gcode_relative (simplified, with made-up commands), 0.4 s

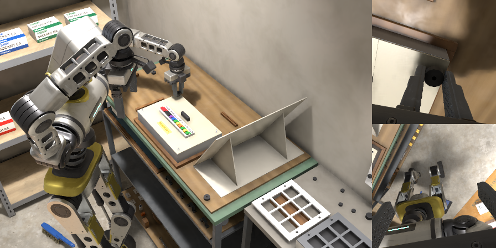R 297 -167 533, 0 0 -100, 0 -100 0, 110. L 297 455 103, 0 0 -100, 65 76 0, 24. Base. Camera 664 -1083 1281, -16 74 -66, 98 19 -3

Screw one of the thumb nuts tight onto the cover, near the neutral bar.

T2 G91 G1 X-1.7 Y3.4 Z0.0 A0.0 B0.0 C0.0 S0.0
